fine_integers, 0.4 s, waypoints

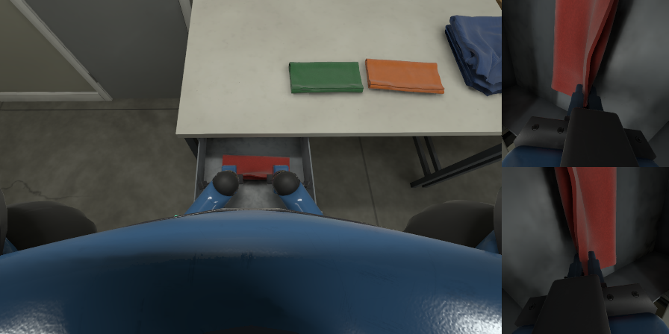R 363 -102 709, 42 0 -91, 91 1 42, 13. L 362 73 708, 41 0 -91, -91 -1 -41, 12. Base. Head 0 69. Camera 86 0 1525, 36 0 -93, 0 -100 0
36300,-10227,70854,19787,19905,4356,1339,36248,7314,70822,-19936,19796,-4255,1242,0,0,0,-17,12014

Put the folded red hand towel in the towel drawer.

34239,-10194,69587,19737,19851,4446,719,34136,7339,69563,-19898,19763,-4302,707,-7,2,0,-17,12009
